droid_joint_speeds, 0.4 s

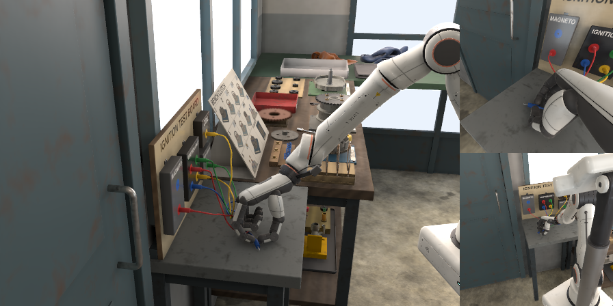R joints 29 23 118 79 42 -103, 643 -108 1, 17 42 -89, 98 -11 14, 0, tips 25 51 154, 26 77 157, 9 61 103, -14 57 92, -30 56 83. Torso joints 439. Base. Camera 867 906 724, -14 -90 -41, -99 16 -1

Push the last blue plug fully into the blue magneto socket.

[0.00, 0.00, 0.00, 0.00, 0.00, 0.00, 1.00, -0.002, 0.005, -0.001, 0.000, 0.000, 0.000, 0.000, 0.001, -0.010, 0.000, 0.000, -0.009, 0.002, 0.003, -0.007, 0.000, 0.000, 0.000, 0.000]
